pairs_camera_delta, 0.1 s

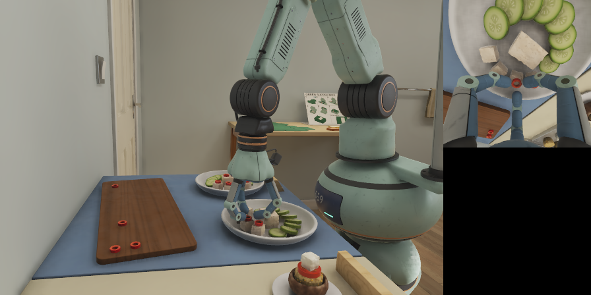R 56 149 652, -4 98 20, 27 20 -94, 22, tips 0 -19 133, 17 9 132, -16 9 132. Base. Camera 309, 3 -98 -20

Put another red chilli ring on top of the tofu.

position x=-10 y=-11 z=-3 rotation rx=+0.0 ry=+0.2 rz=+0.1 grip=-1 thumb thumb_x=+0 thumb_y=+0 thumb_z=+0 index index_x=+0 index_y=+0 index_z=+0 middle middle_x=+0 middle_y=-1 middle_z=+0
